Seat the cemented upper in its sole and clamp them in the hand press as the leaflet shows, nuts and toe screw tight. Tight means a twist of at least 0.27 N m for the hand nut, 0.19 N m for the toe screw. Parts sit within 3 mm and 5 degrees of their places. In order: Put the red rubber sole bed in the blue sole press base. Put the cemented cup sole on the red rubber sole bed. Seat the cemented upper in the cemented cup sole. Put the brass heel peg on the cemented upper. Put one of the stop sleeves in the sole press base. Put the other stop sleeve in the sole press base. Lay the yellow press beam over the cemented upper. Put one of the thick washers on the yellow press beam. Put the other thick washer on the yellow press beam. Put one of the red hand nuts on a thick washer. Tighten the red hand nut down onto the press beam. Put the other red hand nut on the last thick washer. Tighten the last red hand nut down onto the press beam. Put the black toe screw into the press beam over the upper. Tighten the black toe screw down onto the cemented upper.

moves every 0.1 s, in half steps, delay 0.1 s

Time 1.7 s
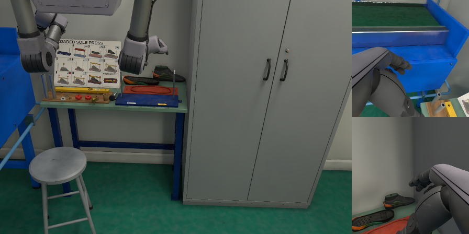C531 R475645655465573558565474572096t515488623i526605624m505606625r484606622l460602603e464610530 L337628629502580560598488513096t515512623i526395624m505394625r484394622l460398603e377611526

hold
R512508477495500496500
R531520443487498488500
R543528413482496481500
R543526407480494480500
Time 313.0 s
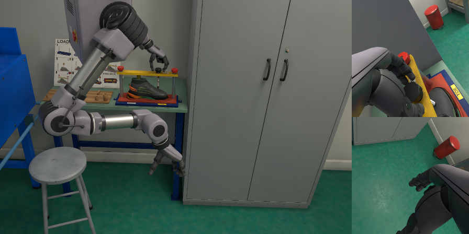C531 R497704484478595480584529547096t515488623i526605624m505606625r484606622l460602603e415629455 L483677675499600500401499484046t515484624i523423625m505423625r489460565l473462559e383624647

L503500500501392498500r500500501
L503498500503390500500
L503500500502394501500
L502500501502392501500
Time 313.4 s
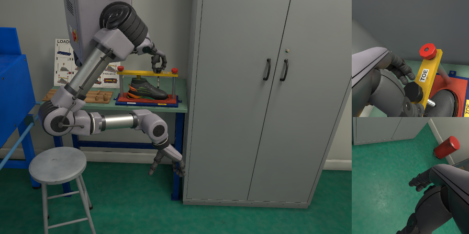C531 R497704484478595480584529547096t515488623i526605624m505606625r484606622l460602603e415629456 L483677675501600499439500421046t515483624i523423625m505423625r489460566l473462559e392644625

L502500501500392503500
L500500500500394503500t500498500i500502500m500502500
L502500501500394503500t500495500i500505500m500505500
L502500501502400504500t500491500i499508500m500508500
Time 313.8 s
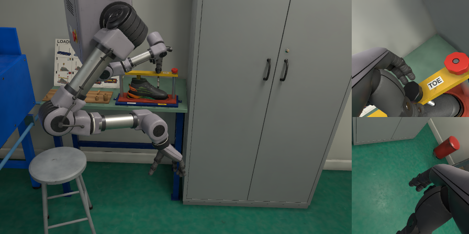C531 R497704484478595480584529547096t515488623i526605624m505606625r484606622l460602603e415629456 L483677675501600499510499401044t515483624i523424625m505424625r489460566l473462559e417653609

L502498501502436504500t500495500i500505500m500505500
L500498500500472503500t500496500i500505500m500505500
Lt500501500i500501500m500501500
Lt501487497i499507499m500507498r500500499l500500499
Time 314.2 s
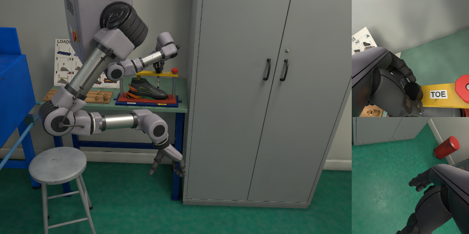C531 R497704484478595480584529547096t515488623i526605624m505606625r484606622l460602603e415629455 L483677676500600500547500412033t515477625i523430626m505428626r489460566l473462559e431652608

L500502497500508500500t502473491i499513496m500513494r500500497l500500497
L500502497500542500500t503468488i499517495m500517493
L498502496500580500500t503472490i499516495m500516494r500500497
L497500498500602500500m500516495r500500497l500500498
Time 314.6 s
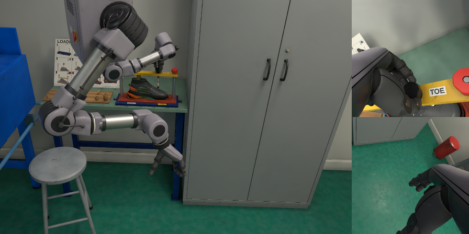C531 R498704484478595480584529547096t515488623i526605624m505606625r484606622l460602603e415629455 L484677676500600500530500404027t516473623i522432625m505429625r489460563l473462557e428653608

L497500498500606500500t502474491i499514496l500500498
L497500498500608500500t501476492i499513497m500515495r500500497l500500498
L498500499500608500500t500477493i499512497m500513496r500499497l500500498
L497500500501608498500t500480494i499510498m500512496l500499498
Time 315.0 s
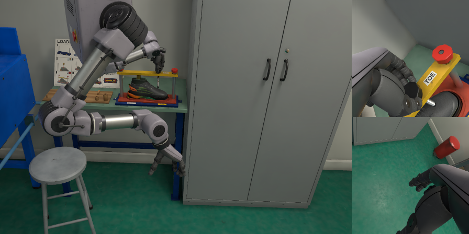C531 R498704484478595480584529547096t515488623i526605624m505606625r484606622l460602603e415629455 L483677675499600500466499406027t516473624i522432625m505430625r489460561l473462555e407652613

L497500500500608497500t500481495i499509498m500510497r500499497l500499498
L497500500498606499500t499483495i500507498m500509497l500499498
L497500500498608499500t499484496i500506499m500508498r500499498
L497502500498606499500t499485496l500499499
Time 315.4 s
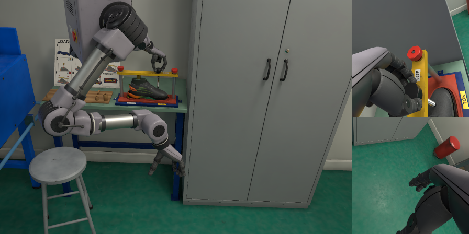C531 R497704484478595480584529547096t515488623i526605624m505606625r484606622l460602603e415629455 L483677675499600500407499463028t516474624i522433625m505430625r488458557l473461552e385635635

L498502503498606499500i500505499r500499499
L499500504498608499500t499486496l500499499
L499500504498608499500m500507498
L501500506498606499500
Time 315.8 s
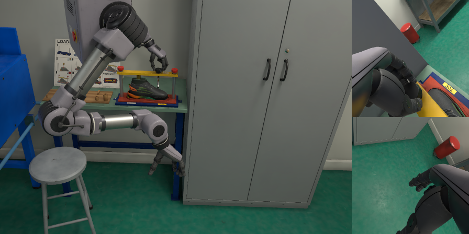C531 R497704484478595480584529547096t515488623i526605624m505606625r484606622l460602603e415629455 L482677675499600501407499536028t516474624i522433625m505431625r488457556l472460551e386621652

L502500504498608499500t498484496i500506498m500508497
L505500504498608499500t498483496i500507498m500509497
L505500504500602500500t499487497i500506499m500507498
L506500502500566500500t500496499i500502500m500503500
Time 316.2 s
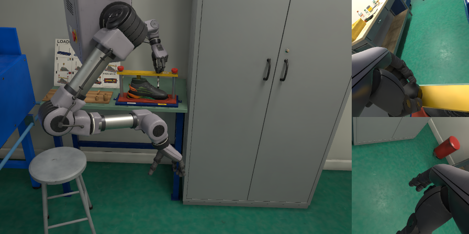C531 R497704484478595480584529547096t515488623i526605624m505606625r484606622l460602603e415629455 L481677675500600500456500590028t516474624i522433625m505430625r488457555l472460551e406629652

L506500499499530502500t500501500i500499500m500499500
hold
L506500499500496500500t499500500i500499500m500498500
L503500500500460500500t499500500i500499500
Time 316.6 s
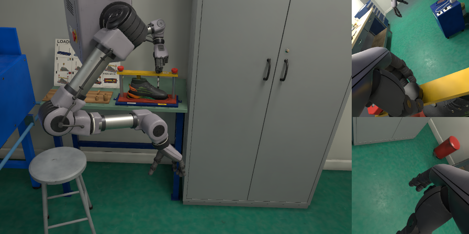C531 R497704484478595480584529547096t515488623i526605624m505606625r484606622l460602603e415629455 L482677675500600500476500597032t517477624i522431625m505429625r488457555l472460551e417631650

L501500498500420500500t499501499i500497500m500497500
L498500499500398500500t499505500i501492500m500494500r500501503l500501502
L500500497500394500500t499507500i501492500r500501505l501502505
L501500496500392497500i500495500r500501506l501502506
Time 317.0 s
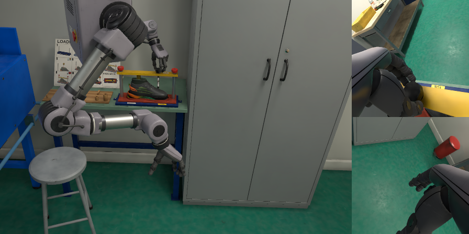C531 R497704484478595480584529547096t515488623i526605624m505606625r484606622l460602603e415629455 L482677676499600501429499570040t516480624i523425625m505425625r488458557l472461552e402628652

L502500497500394497500t500502500r500501506l500501505
L502498497500394497500r500501505l500500504
L502498497501392496500t500499500r500501504
L502500497502392497500l500500502
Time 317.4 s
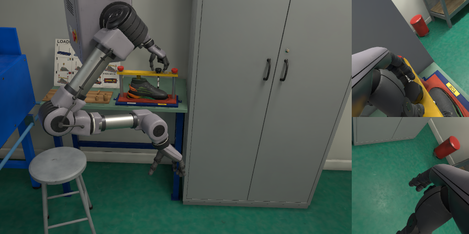C531 R497704484478595480584529547096t515488623i526605624m505606625r484606622l460602603e415629455 L483677675499600499400499503046t515484624i523422625m505423626r489459564l473462558e385622650

L503500500501392498500
L504500501503394500500
L502500501503392500500
L501500498502390501500
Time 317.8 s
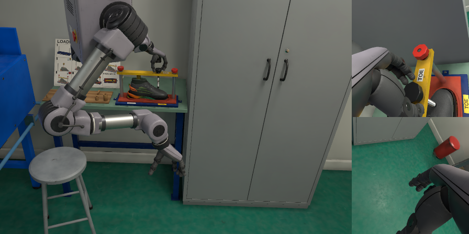C531 R497704484478595480584529547096t515488623i526605624m505606625r484606622l460602603e415629455 L483677675500600499425500434046t515484624i523422625m505423626r489460566l473462559e387639632

L503500500502392501500
L502500501500394503500
L502500501500392503500t500498500i500502500m500502500
L502500501500394503500t500495500i500505500m500506500
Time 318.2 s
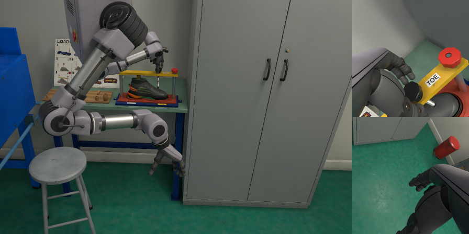C531 R498704484478595479584529547096t515488623i526605624m505606625r484606622l460602603e415629456 L483677675501600499491499400046t515483624i523422625m505423626r489460566l473462559e411653611

L502500501500398503500t500492500i499508500
L500500500502434504500t500496500i500505500m500505500
Lt500496500i500505500
Lt500497500i500501500m500501499
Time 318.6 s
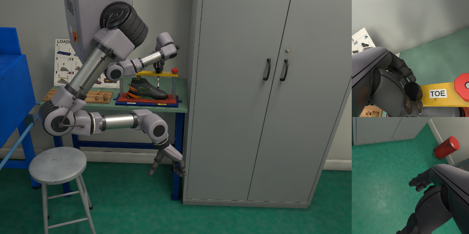C531 R498704484478596480584529547096t515488623i526605624m505606625r484606622l460602603e415629455 L483677676501600500546500411034t515477624i523429625m505428626r489460566l473462559e430653608

hold
L500500497500506500500t500494499i500505499m500505499
L498500499500540500500t501481495i499512497m500512497r500500498l500500498
L498502499499580502500t503470489i498519495m500518494r500500497
